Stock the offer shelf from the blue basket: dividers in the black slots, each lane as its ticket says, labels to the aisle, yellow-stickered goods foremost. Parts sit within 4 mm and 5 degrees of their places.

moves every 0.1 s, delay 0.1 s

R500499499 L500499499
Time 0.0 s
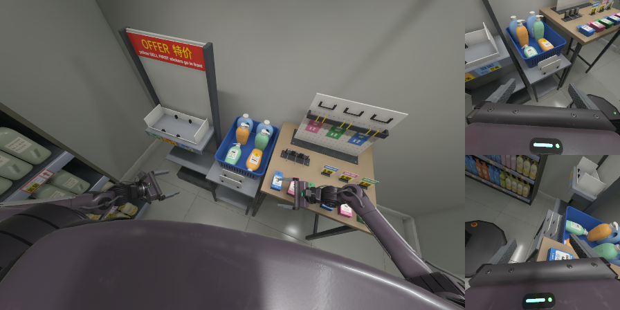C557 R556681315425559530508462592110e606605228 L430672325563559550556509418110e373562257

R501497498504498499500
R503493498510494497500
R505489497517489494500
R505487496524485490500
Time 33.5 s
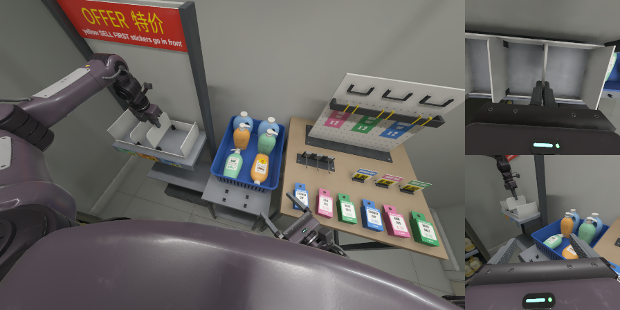C557 R537633288446517582583500555110e624571203 L415634380505599513596499472003e394556301

L502507501
L500509499
L500511498
L500512499
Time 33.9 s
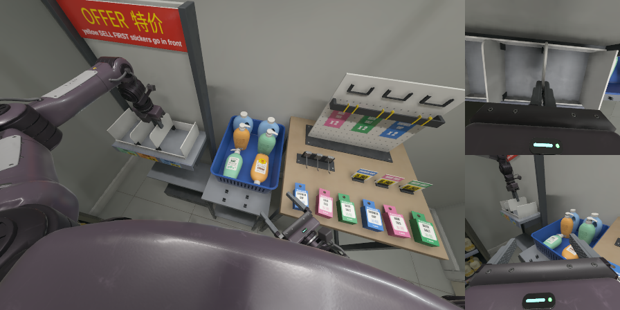C557 R537633288446517582583500555110e624571203 L415638380504599513596500472003e395558301

L501513499
L502512499
L501510498
L501505498
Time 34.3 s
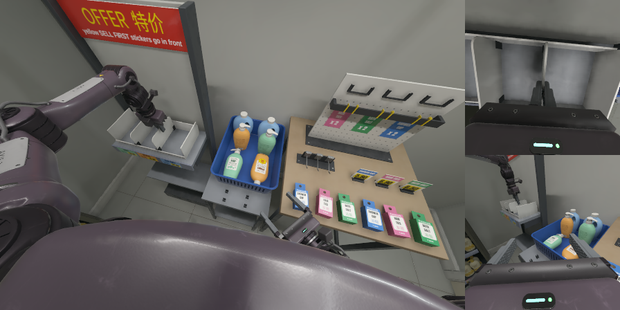C557 R537633288446518582583500555110e624571203 L415644381504599513596500472003e396560301

L501501498
hold
hold
L501500499500500500519
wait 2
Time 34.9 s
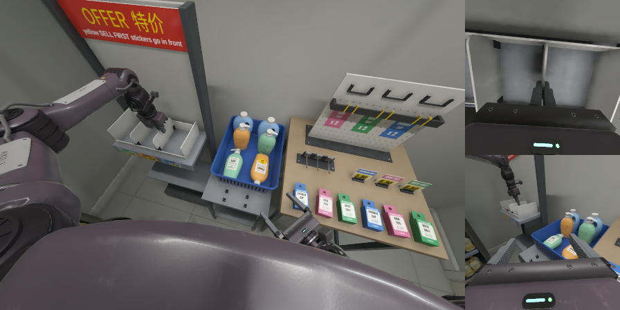C557 R537633288446517582583500555110e624571203 L415645381504599513596500472003e396560302

hold
hold
hold
hold
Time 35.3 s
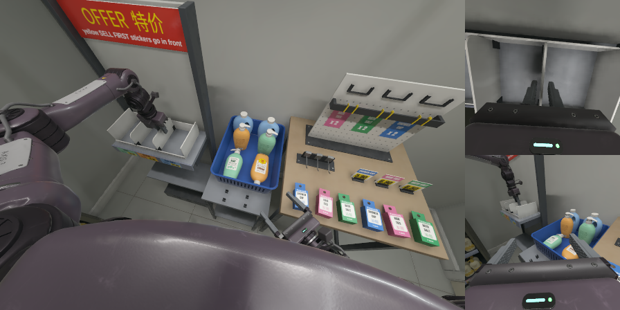C557 R537633288446517582583500555110e624571203 L415645381504599513596500472022e396560301

hold
L500495498
L500490498
L500482499
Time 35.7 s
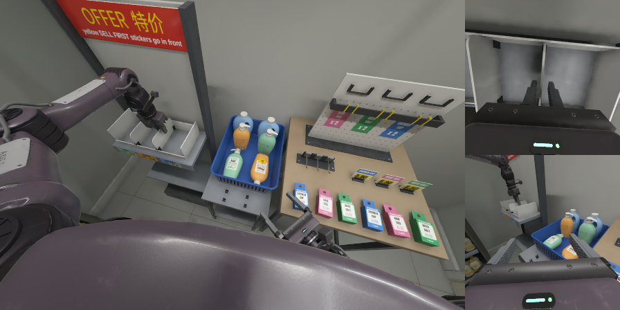C557 R537633288446517582583500555110e624571203 L415643380504599513596500472022e395559301

L500475499
L501474499
L501477498
L500483498e500490501
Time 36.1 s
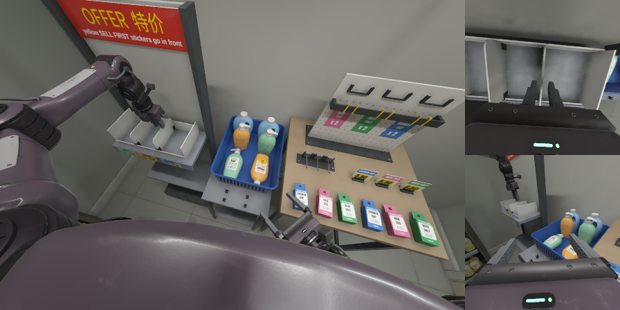C557 R537633288446517582583500555110e624571203 L415632380504599513596500472022e394556301

hold
L500498499
hold
hold
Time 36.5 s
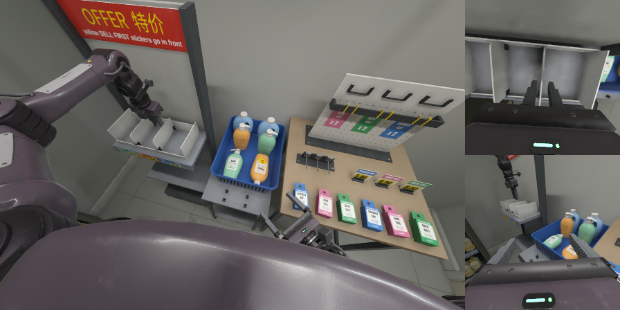C557 R537634288446517582583500555110e624571203 L415631380504599513596500472022e394554301

hold
L507493497505500497500
L515486495509500495540
L526483490510500495540
L538484486510500495540
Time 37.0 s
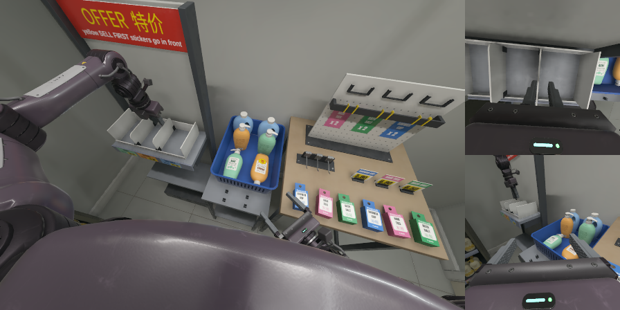C557 R537634288446517582583500555110e624571203 L420627379509597522596498472022e388554294

L548488484509500495540
L555491482508500496540
L557495481506499497540
L557500482505499497540
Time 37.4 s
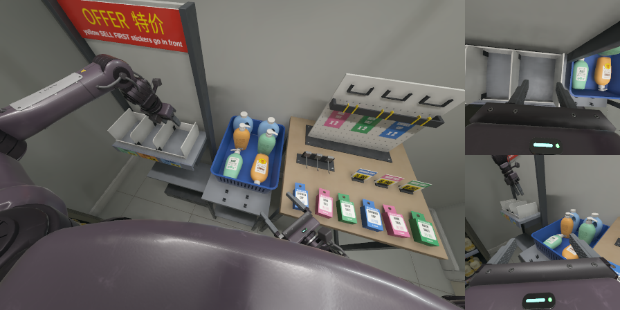C557 R537634288446517582583500555110e624571203 L441623372515593534596495472062e385555291

L555510485504500497540
L552520487503500498537e518509520
L549530490e521514522
L545535493501500499500e525519521
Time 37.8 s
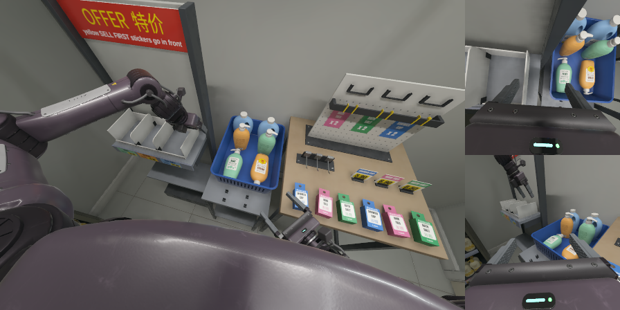C557 R537633288446517582583500555110e624571203 L468631365517590539596494473102e393560299

L542539493501500499500
L540541494502500499500
L536544497502500499500
L533547499502500499500
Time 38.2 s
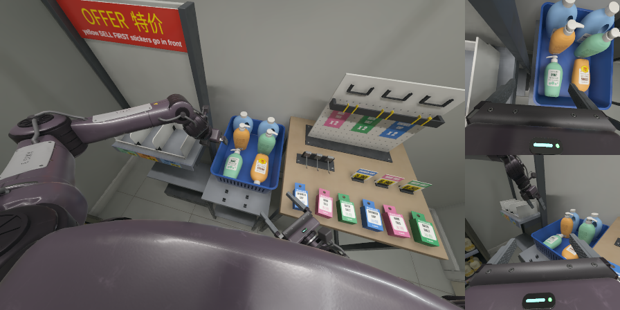C557 R537634288446517582583500555110e624571203 L484648363518589541596493473110e405570306

L530550501502500499500
L526551503503500498500
L520551505503500498500
L515549507503500499500
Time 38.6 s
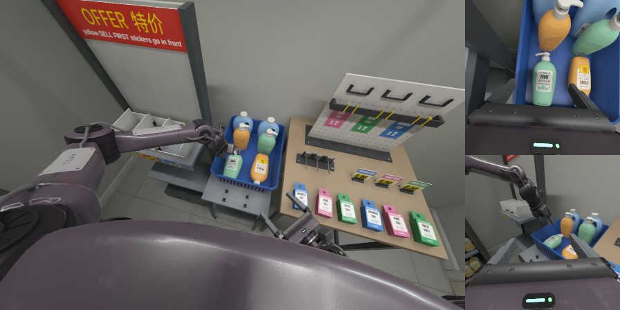C557 R537634288446517582583500555110e624571203 L498673364520588544596492473110e418582308

L511543508503500499500
L506535507503501498500
L502523505
L500513504
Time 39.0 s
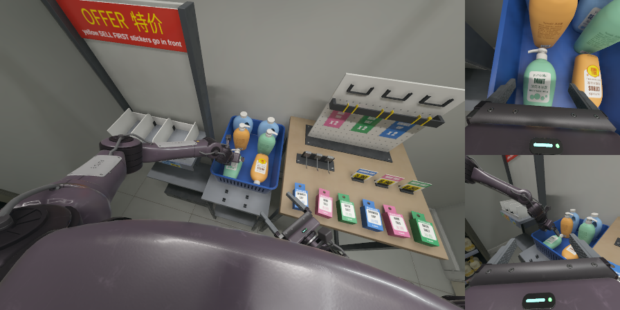C557 R536634288446517582583500555110e624571203 L502688367522586546596491472110e427589307

L499506502501500500500
L499502501
hold
hold
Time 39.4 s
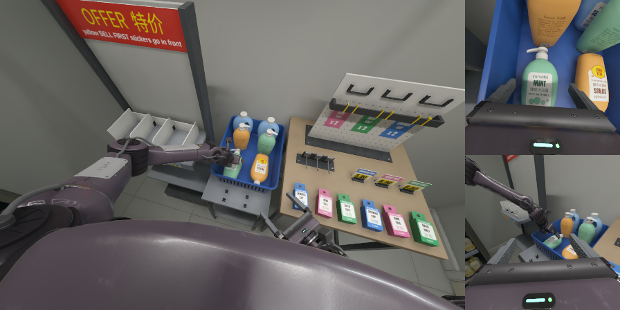C557 R537634288446517582583500555110e624571203 L502691368522585547596491472110e428590307

hold
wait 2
L498499500
hold
hold
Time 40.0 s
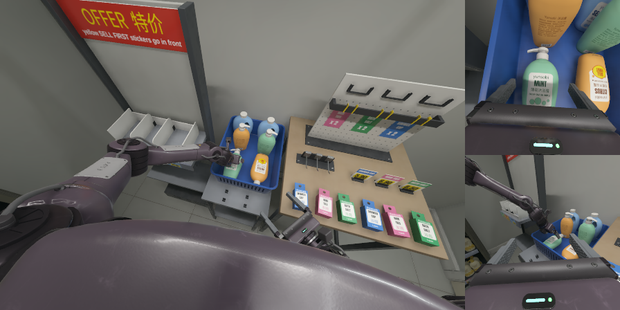C557 R537634288446517582583500555110e624571203 L502691368522585547596491472110e428590307

hold
L500510503
L501520506
L502524507
L502524507
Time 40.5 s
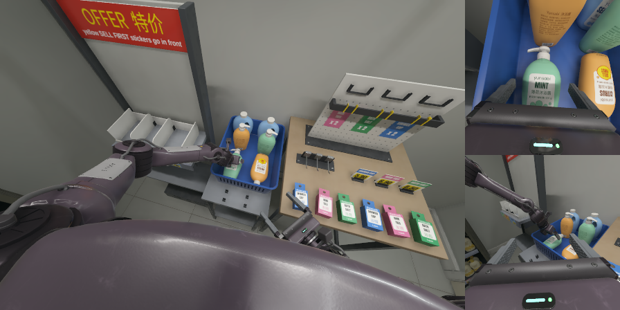C557 R537634288446517582583500555110e624571203 L503697370522586547596491472110e434593306

L502522507
L502521506
L502518505
L502515504
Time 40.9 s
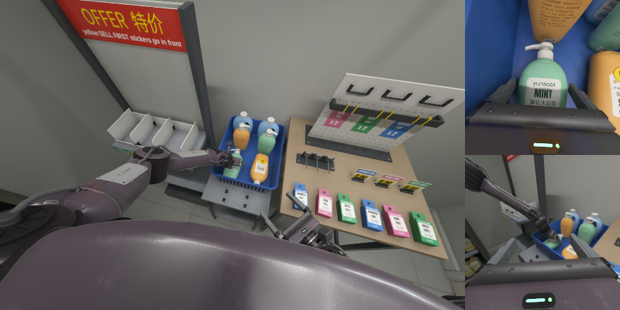C557 R536634288446517582583500555110e624571203 L504707374522586547596491472110e446598303

L501508502
hold
hold
L498499499500499499460
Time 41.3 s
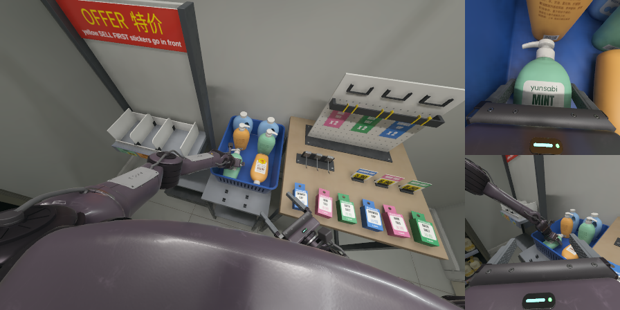C557 R536634288446517582583500555110e624571203 L504711375522585547596491472110e450599302

L499499500500499499460
L499499499500500500460
hold
L499499499500500500460
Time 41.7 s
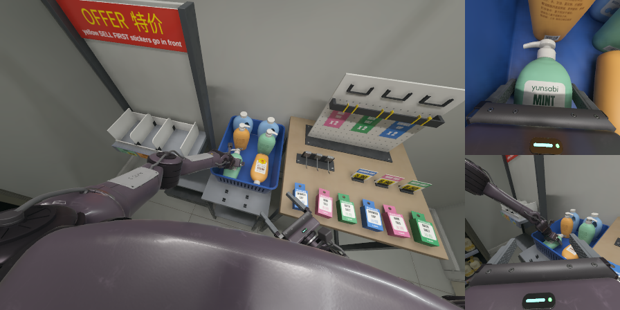C557 R536634288446517582583500555110e624571203 L505711375522585547596490473102e450599302

L498499500500500500490
L498499500500500500490
L498499500500500500490
hold
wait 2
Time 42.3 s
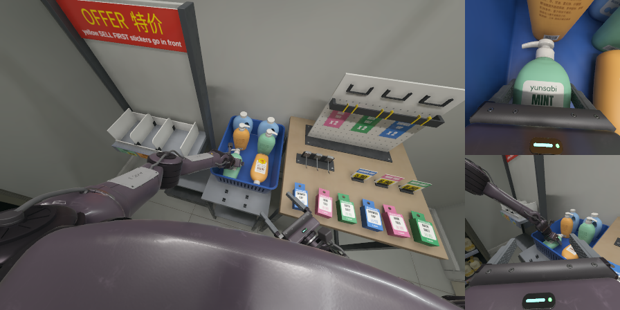C557 R536634288446517582583500555110e624571203 L504711375522585547596491473102e450599302

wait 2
L498489500
L498477500
L501467501
L501460499
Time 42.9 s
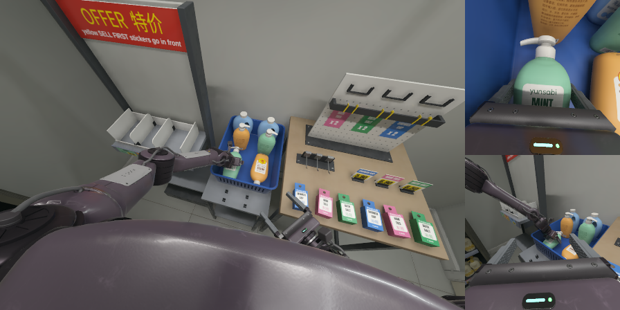C557 R536634288446517582583500555110e624571202 L504704374521586547596491473103e442596304

L501459497e475481512
L500461494e477482510
L499464489
L497466486
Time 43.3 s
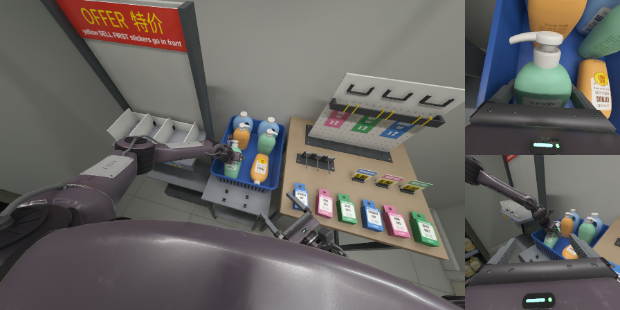C557 R536633288446517582583500555110e624571202 L503687370521586547596491473103e429588308

L497464487
L497460490
L497451493
L496444496501500499500
